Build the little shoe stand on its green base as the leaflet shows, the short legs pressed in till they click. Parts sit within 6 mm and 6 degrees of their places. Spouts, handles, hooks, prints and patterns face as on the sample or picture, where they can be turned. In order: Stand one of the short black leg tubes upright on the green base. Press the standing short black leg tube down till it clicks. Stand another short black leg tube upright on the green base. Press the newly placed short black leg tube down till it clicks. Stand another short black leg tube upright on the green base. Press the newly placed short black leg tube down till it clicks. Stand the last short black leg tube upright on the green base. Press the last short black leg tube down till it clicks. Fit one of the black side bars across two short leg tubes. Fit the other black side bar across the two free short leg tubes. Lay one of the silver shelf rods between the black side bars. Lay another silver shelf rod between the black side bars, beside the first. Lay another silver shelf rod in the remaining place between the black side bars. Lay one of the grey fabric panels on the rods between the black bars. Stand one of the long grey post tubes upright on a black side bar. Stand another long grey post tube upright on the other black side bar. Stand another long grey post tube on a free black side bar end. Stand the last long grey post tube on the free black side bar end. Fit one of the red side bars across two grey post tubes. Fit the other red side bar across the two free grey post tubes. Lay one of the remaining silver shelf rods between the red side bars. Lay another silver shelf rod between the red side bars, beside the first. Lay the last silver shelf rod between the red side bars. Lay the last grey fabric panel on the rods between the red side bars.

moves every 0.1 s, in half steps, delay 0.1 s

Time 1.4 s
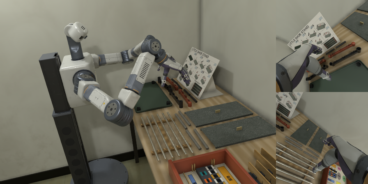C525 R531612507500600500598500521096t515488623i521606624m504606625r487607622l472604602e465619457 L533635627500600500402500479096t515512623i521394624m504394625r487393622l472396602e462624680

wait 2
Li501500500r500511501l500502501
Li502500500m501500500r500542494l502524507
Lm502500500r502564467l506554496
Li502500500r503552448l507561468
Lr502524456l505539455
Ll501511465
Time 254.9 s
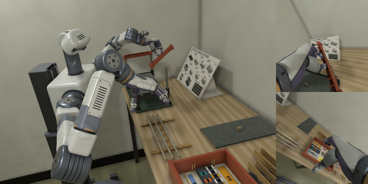C525 R498598429506600503597494525096t515488623i521606624m504606625r487607622l472604602e438612377 L521600595541591495432527432009t515470624i516438625m507455563r490457556l478458551e445591649

hold
hold
hold
L479502494507518512500
L458504488516534525500e479498507
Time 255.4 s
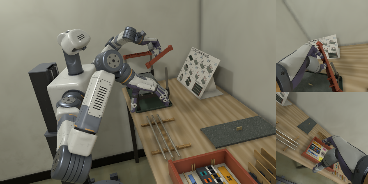C525 R498598429506600503597494525096t515488623i521606624m504606625r487607622l472604602e438612377 L518600595538592496427527438009t515470624i516438625m507455563r490457556l478458551e444591649

L447510488520544533500
L449518488515544535500
L460532489511540534500
L471538492506534531500
L483544495504524524500
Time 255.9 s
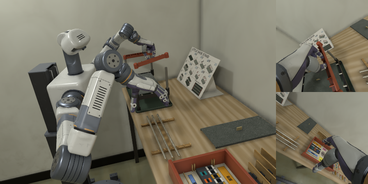C525 R498598429506600503597494525096t515488623i521606624m504606625r487607622l472604602e438612377 L506605592511599500405510470009t515470624i516438625m507455563r490457556l478458551e440592651

L490542499502516517500
L496530501
L498518499
L501506498500500500500
hold
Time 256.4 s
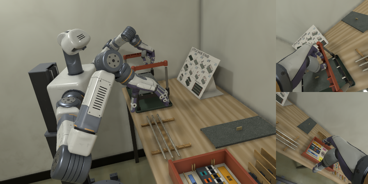C525 R498598429506600503597494525096t515488623i521606624m504606625r487607622l472604602e438612377 L504612591501600500402501480009t515470624i516438625m507455563r490457556l478458551e438596652

hold
hold
L501506502498498501500
L503512503497496503500
L504514501
L502514501
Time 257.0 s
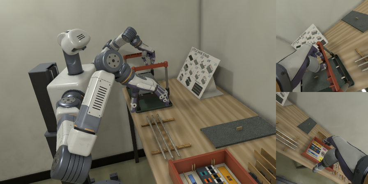C525 R498598429506600503597494525096t515488623i521606624m504606625r487607622l472604602e438612377 L504614591499600499402499478009t515470624i516438625m507455563r490457556l478458551e438596652

L500514500
L500514500
L500508500
hold
Lt501488497i501509498
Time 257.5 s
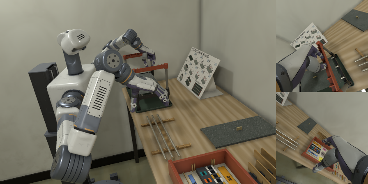C525 R498598429506600503597494525096t515488623i521606624m504606625r487607622l472604602e438612377 L504616591499600499402499478009t515471624i516438625m507455563r490457556l478458551e438598652

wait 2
L499508502
L501514504
L503518505
L503516505
L501514502
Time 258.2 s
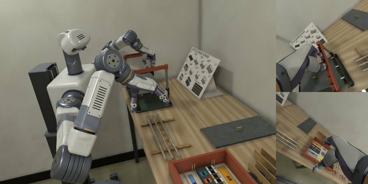C525 R498598429506600503597494525096t515488623i521606624m504606625r487607622l472604602e438612377 L504619592499600499402499478008t515470624i515438626m507455563r490457556l478458551e437599653

L499512502
L500508500
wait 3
Lt501494499i501505499
Lt500499500i500500501
L500502500t500502500i500498500
L500500500t500504500i499496500
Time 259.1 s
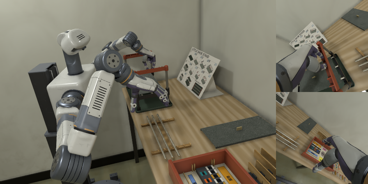C525 R498598429506600503597494525096t515488623i521606624m504606625r487607622l472604602e438612377 L504620592500600499402499478010t515471625i515437626m507455563r490457556l478458551e437600653

Lt500508500i499491499m500500502r500501502l500501501
Lt500506500i499490499m500503504r500504503l501503503
Lt500503500i500491499m499501507r500501505l501502505
Li500498500m499500506r500501504l500501503
Li500501501m500500506r500499505l500500502
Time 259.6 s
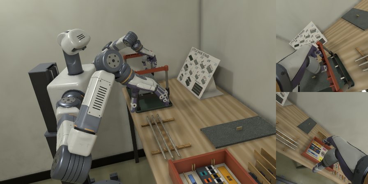C525 R498598429506600503597494525096t515488623i521606624m504606625r487607622l472604602e438612377 L504620592499600499402499478021t515478625i515426625m506457568r490459560l479461555e437600653

L502492501i500503501m500500505r500501505l500500502
L500478500i500502500m500500502
L500464500m500499502r500500502
L500456500r500500501l501500502
L500464500
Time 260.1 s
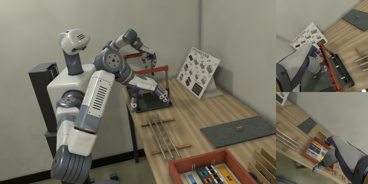C525 R498598429506600503597494525096t515488623i521606624m504606625r487607622l472604602e438612377 L504616592499600499402499478020t515478625i515429626m506457573r490460565l478461557e438598652

L500480500
Ll500500501
Ll500500501
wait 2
Lt500503500i501495501m499500504
Lt500514502i502484502m499497521
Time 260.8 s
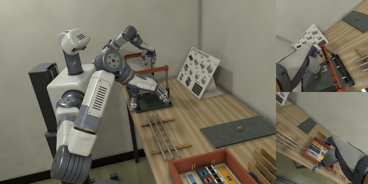C525 R498598429506600503597494525096t515488623i521606624m504606625r487607622l472604602e438612377 L504612592499600499402499478020t515478625i515429626m507457574r490460566l479461559e439596652

Lt500526501i505475501m498475543
Lt500529498i504473498m498452544
Lt500521496i507481496m501442528
Lm502462508
Lm502480501
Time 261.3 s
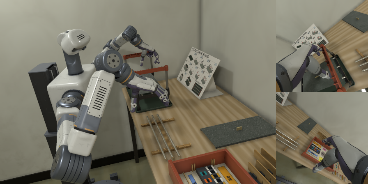C525 R498598429506600503597494525096t515488623i521606624m504606625r487607622l472604602e438612377 L504612592499600499402499478096t515511623i523395624m505400626r490460566l479461559e439596652

Li501499500m501493500
hold
Lt500498501i500502501m500501500
L505502489t500482502i500516502m500512500
L514502473498502499500t501483502i500514501e515478492
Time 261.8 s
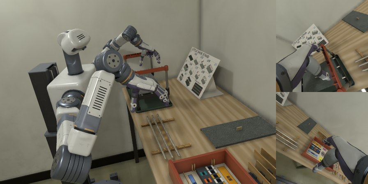C525 R498598429506600503597494525096t515488623i521606624m504606625r487607622l472604602e438612377 L505612592499600499402499478095t514508624i524399626m506397626r490460566l479461559e439596652

L523512453499502498500i500512500m500511500
L528522437499502498500t500492499i500509499m500511499
L527540424t500490500i500511500m500511500
L522552419t500487500i500512500m500512500
L516558428502500501500t500488500i500512500m500512500
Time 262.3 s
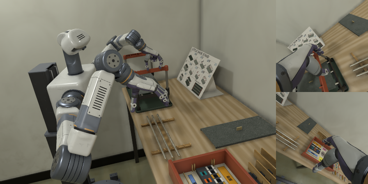C525 R498598429506600503597494525096t515488623i521606624m504606625r487607622l472604602e438612377 L510618578500600498402500479058t515489625i524417625m506415625r490460566l479461559e447589648

L508554440t500491500i500512500m500512500
L503540459t500491500i500512500m500512500
L499520481499500502500t500490500i500505500m500512500
Lt500496500i500506500m500505500
L499498502500500500500t500495500m500505500
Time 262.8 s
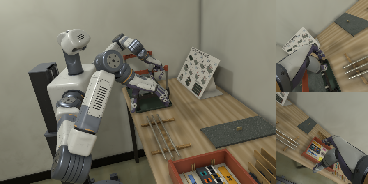C525 R498598429506600503597494525096t515488623i521606624m504606625r487607622l472604602e438612377 L512627567499600499402499479025t515473625i524433626m506433625r490460566l479461559e459586641

Lt500494498i500505499m500503499
Lt500497499i500502499m500502499e496492499
R500494500 L500494500i500499500m500501500
R500482500e500482500 L500482500t500502501i500499501e498478499
R500466500e498466499 L500468500e500466500
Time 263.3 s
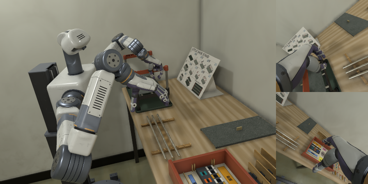C525 R498597429506600503597494525096t515488623i521606624m504606625r487607622l472604602e439611377 L512626568499600499402499479018t515469624i524436625m506436625r490460566l479461559e458585641

R500454500e498454499 L500454500e500454500
R498446499e508452502 L500446500e500452500
R500444500e510452503 L500444500e500450500
R502446501e508450502 L500446500e500450500
R502452501e500450500 L500452500e500452500
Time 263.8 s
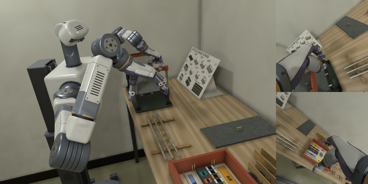C525 R498584429506600503597494525096t515488623i521606624m504606625r487607622l472604602e440599377 L512613568499600499402499479019t515470625i524436626m506437625r490460566l479461559e458572641

R500454500e498452499 L500454500e500454500
R498452499e500454500 L500454500e500454500
R498454499e500454500 L500454500e500454500
R500454500e500454500 L500454500e500454500
R500456500e498454499 L500454500e500454500
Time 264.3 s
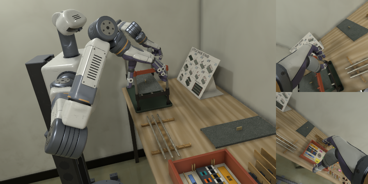C525 R498573429506600503597494525096t515488623i521606624m504606625r487607622l472604602e440589377 L512602568499600499402499479019t515470625i524436626m506437625r490460566l479461559e458563641

R500456500e498456499 L500456500e500454500
R500456500e498454499 L500456500e500454500
R500454500e500454500 L500454500e500454500
R500456500e498454499 L500456500e500456500
R500458500e498456499 L500458500e500456500
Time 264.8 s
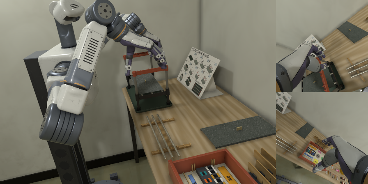C525 R498562429506600503597494525096t515488623i521606624m504606625r487607622l472604602e440578377 L512591568499600499402499479019t515470625i524436626m506437625r490460566l479461559e458551641

R500464500e492458498 L500464500e500458500
R500474500e488466497 L500474500e502466501
R500488500e490480497 L500488500e502482501
hold
hold
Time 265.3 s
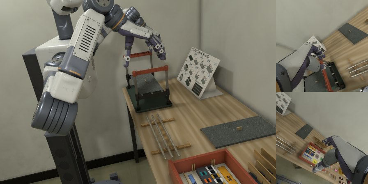C525 R497555429506600503597494525096t515488623i521606624m504606625r487607622l472604602e438569376 L512585568499600499402499479019t515470625i524436626m506437625r490460566l479461559e458542641

hold
hold
hold
L505520483
L511542466
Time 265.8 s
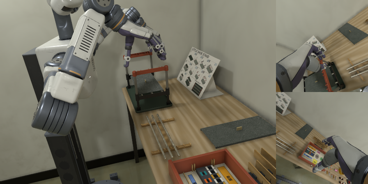C525 R498555429506600503597494525096t515488623i521606624m504606625r487607622l472604602e438569376 L512585567499600499402499479019t515470625i524436626m506437625r490460566l479461559e458542641

L518568451
L520584443501500502500
L518600434e576508442
L515606431e580518435
L512610433e577526430
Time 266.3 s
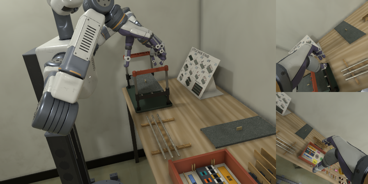C525 R498555429506600503597494525096t515488623i521606624m504606625r487607622l472604602e438569377 L516604554498600500402498479019t515470625i524436626m506437625r490460566l479461559e472543632

L510610434
L510612434
L508612434
L505612435
L503614437501502498500
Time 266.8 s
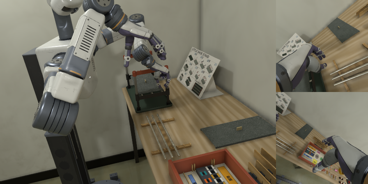C525 R498555429506600503597494525096t515488623i521606624m504606625r487607622l472604602e439569377 L519632538498600500402498479019t515470625i524436626m506437625r490460566l479461559e491553613

L501614436
L499614437
L498612439
L497610443499500498500
L495600449
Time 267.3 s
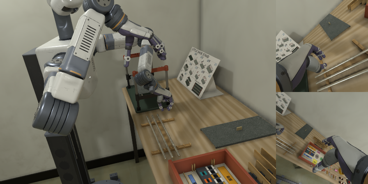C525 R498555429506600503597494525096t515488623i521606624m504606625r487607622l472604602e439569377 L519660522498600501402499480019t515470625i524436626m506437625r490460566l479461559e501572593

L495586457
L495568465
L494554476
L497530489501502498500
L499512498
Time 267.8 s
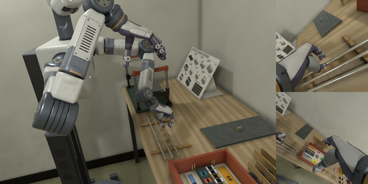C525 R498555429506600503597494525096t515488623i521606624m504606625r487607622l472604602e439569377 L518679513499600500402500481019t515470625i524436626m506437625r490460566l479461559e501588579

hold
hold
hold
L501514498
L501528498498500499500
L501536498
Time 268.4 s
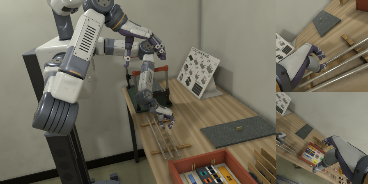C525 R498555429506600503597494525096t515488623i521606624m504606625r487607622l472604602e438569377 L518681513500600500402500481019t515470625i524436626m506437625r490460566l479461559e501589579

L500534500
L500526500
L500518500
L500508500
L500504500
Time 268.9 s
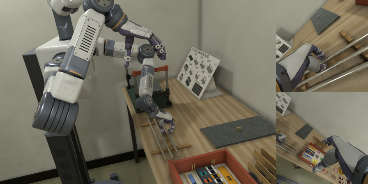C525 R498555429506600503597494525096t515488623i521606624m504606625r487607622l472604602e438569377 L518687513500600500402500481019t515470625i524436626m506437625r490460566l479461559e500594578

hold
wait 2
Lt500494500i500506500m500505500
hold
Lt500494500i500507500m500505500
Lt500494500i500507500m500505500
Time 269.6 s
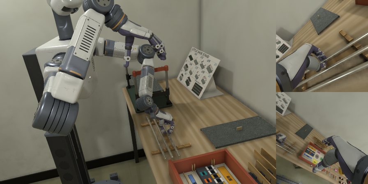C525 R498555429506600503597494525096t515488623i521606624m504606625r487607622l472604602e438569377 L518688513500600500402500481010t515466625i524441626m506441625r490460566l479461559e500594578

Lt500499500i500502500m500503500
Lt500494498i499504498m500502499
Lt501489496i498505497m500503498r500500498l500500498
Lt501485495i498507497m500504497r500500497l501500497
L500494500t501487495
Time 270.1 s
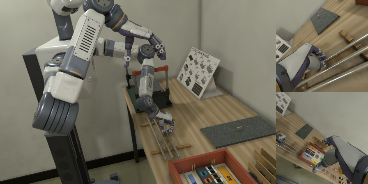C525 R498555429506600503597494525096t515488623i521606624m504606625r487607622l472604602e438569377 L518688513500600500402500481007t515465625i524443626m507442625r490460564l479461558e500594578

L500482500t501488496m499505497r500500497l501499497
L500466500r500500497
L500452500502500501500l500500498
L501434502505500504500r500500497l500500498
L502416507507500504500
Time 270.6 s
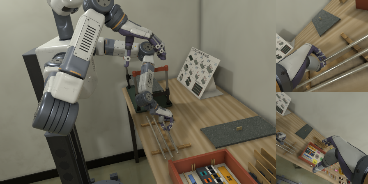C525 R498555429506600503597494525096t515488623i521606624m504606625r487607622l472604602e438569377 L518680513500600500402500481007t515464624i524443626m506442625r490460561l479460555e501590579

L503402513508502502500m500505498r500499497l500499498
L502392521510502503500
L502388530512502503500
L503390540511500505500r499499499l500499499
L503392549509502505500
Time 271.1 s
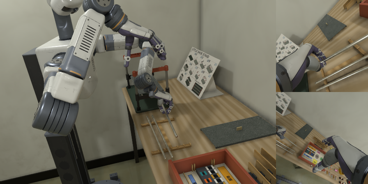C525 R498555429506600503597494525096t515488623i521606624m504606625r487607622l472604602e438569377 L519652519497600509402499482007t515464624i524443626m506442625r490459557l479459552e502569586

L503398557509502505500
L503400565512502503500t502489497r500499499
L501406571510500503500
L501414579510500503500
L499420585507500504500e452444582
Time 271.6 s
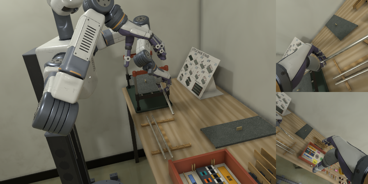C525 R498555429506600503597494525096t515488623i521606624m504606625r487607622l472604602e438569377 L519630534495599516402498483007t515465624i524443626m506442625r490458556l478458551e498555599

L500424591507500504500e443448586
L499430595506500502500
L497438601506500502500
L498442605
L497448607
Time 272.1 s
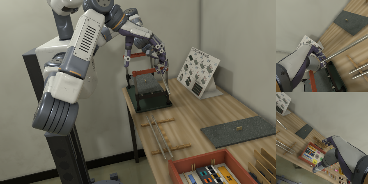C525 R498555429506600503597494525096t515488623i521606624m504606625r487607622l472604602e438569377 L518613558493598521402496483007t515465624i524443626m506442625r490458556l478458551e483545621

L497454609
L494460610500500500500
L493466614498500499500
L493472616496500499500
L492478618496498499500
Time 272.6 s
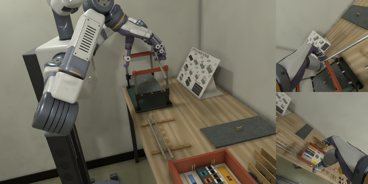C525 R498555429506600503597494525096t515488623i521606624m504606625r487607622l472604602e438569377 L517602585493598520401496483007t515465624i524443626m506442625r490458556l478458551e458550643

L490482620495498496500
L490488620493498496500
L490496620493498496500
L488504619490498497500
L488512619488498497500
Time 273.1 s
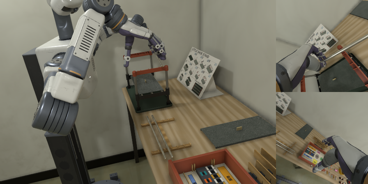C525 R498555429506600503597494525096t515488623i521606624m504606625r487607622l472604602e438569377 L514599614495599514402498482007t515465624i524443626m506442625r490458556l478458551e431566655

L488522617485498494500e415566499
L487534606485496494500e427562494
L490542589483496493500e440552492
L493548564485498494500e453536491
L495548540487498494500e465526492
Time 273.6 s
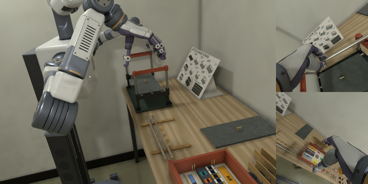C525 R498555429506600503597494525096t515488623i521606624m504606625r487607622l472604602e438569377 L511608641500600499402500480007t515465624i524443626m506442625r490458556l478458551e409582654

L497536520493498496500e479516494
L498518506496498499500
hold
hold
hold
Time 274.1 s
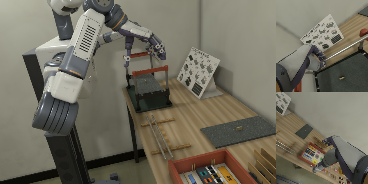C525 R498555429506600503597494525096t515488623i521606624m504606625r487607622l472604602e438569377 L510613643501600495402500478007t515465624i524443626m506442625r490458556l478458551e406584653

L502506499500498500500
L504512499498496499500
L504520499
L502522501
L499518504
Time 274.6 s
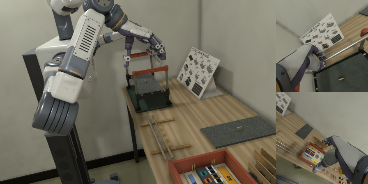C525 R498555429506600503597494525096t515488623i521606624m504606625r487607622l472604602e438569377 L511616643502600494403500477007t515465624i524443626m506442625r490458556l478458551e406584653

L498512508502500501500
L498512506504500501500
L500514500506500502500
L501514496
L501512498504500499500
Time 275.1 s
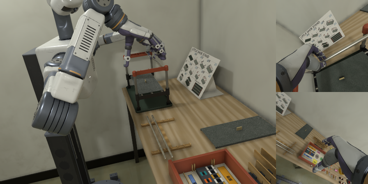C525 R498555429506600503597494525096t515488623i521606624m504606625r487607622l472604602e438569377 L511620644501600497403500477007t515465624i524443626m506442625r490458556l478458551e406583653

L501508498
hold
L500500500
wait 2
L500498500t501494498i500504499m500502499
Lt501500500i500501500m500501500
L500496500t500502500i500498500m500498500
L500494500t500504500i499496500m500496500
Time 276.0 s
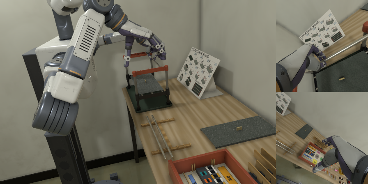C525 R498555429506600503597494525096t515488623i521606624m504606625r487607622l472604602e438569377 L511621644501600498403501477008t515465625i524442626m506442625r490458556l478458551e405583653

L500484500t500505500i500493500m500494500r500501502l500501502
L500472500i500495500m500496500r500501504l500502504e508502500
L501456496t500502500l500501503e512500501
L501442488499500502500i500500499r500501506l501502503e520494503
L506436462501498504500l501502503
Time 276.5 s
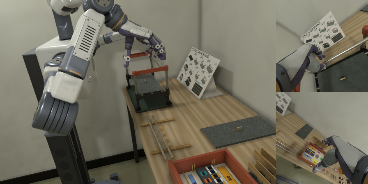C525 R498555429506600503597494525096t515488623i521606624m504606625r487607622l472604602e438569377 L511615644501600498403501477020t515471625i524436626m506436625r490459560l478460555e406584653

L512438433500498506500r500500505
L518456397500498508500r500500502l500500502
L520480375500498508500r500500502
L516504365502500509500l500499501
L514518365500500506500l501499501
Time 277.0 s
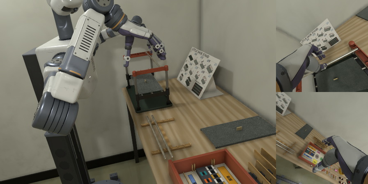C525 R498555429506600503597494525096t515488623i521606624m504606625r487607622l472604602e438569377 L514603622496600499403496475019t515471625i524436625m506436625r490460566l478462558e423571655

L510532366501500504500
L508542367499500504500l500500501e603436474
L505548369499500504500
L504552372
L502560374499500502500
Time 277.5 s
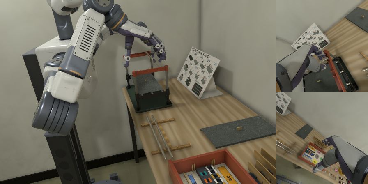C525 R498555429506600503597494525096t515488623i521606624m504606625r487607622l472604602e438569377 L517612589492600499403492475019t515471625i524436625m506436625r490460566l478461559e449556649

L499564377
L496566379e622478418
L495570382498502499500
L494574384
L490580385501502498500
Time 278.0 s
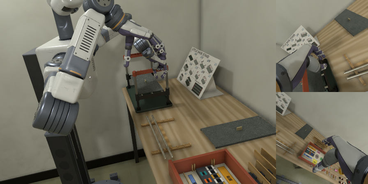C525 R498555429506600503597494525096t515488623i521606624m504606625r487607622l472604602e439569377 L517627562491600499403492476019t515471625i524436625m506436625r490460566l478461560e474552633

L489582389
L489586391499502496500
L486590394499502496500
L483594398499504496500
L482596406499504496500
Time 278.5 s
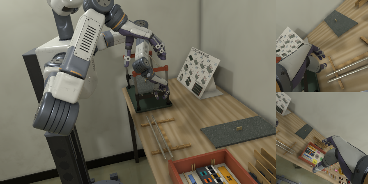C525 R498555429506600503597494525096t515488623i521606624m504606625r487607622l472604602e439569377 L514650532494600500403494477019t515471625i524436625m506436625r490460566l478461560e499568599

L483600412500504494500
L483594427500502494500
L485588440500502494500
L490574462500502494500
L491560479499504496500
